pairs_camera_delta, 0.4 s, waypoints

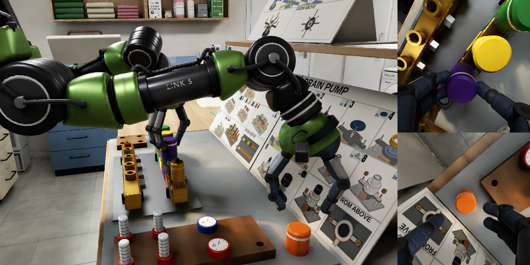R 175 116 529, 3 95 30, -94 -8 33, 54, tips 0 -36 146, 12 35 146, -12 35 146. L -72 24 788, -1 96 26, 69 -18 70, 30, tips 0 22 144, 12 -25 146, -12 -24 146. Base. Camera 377, -2 -95 -30

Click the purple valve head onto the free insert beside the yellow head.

R: position x=-3 y=+26 z=+8 grip=+1 thumb thumb_x=+0 thumb_y=+0 thumb_z=+0 index index_x=+0 index_y=+0 index_z=+0 middle middle_x=+0 middle_y=+0 middle_z=+0 | L: position x=-1 y=-3 z=-1 rotation rx=+0.0 ry=+0.1 rz=-0.2 grip=-2 thumb thumb_x=+0 thumb_y=+0 thumb_z=+0 index index_x=+0 index_y=-1 index_z=+1 middle middle_x=+0 middle_y=-1 middle_z=+1 | base forward=+0 left=+0 turn_left=+0.0
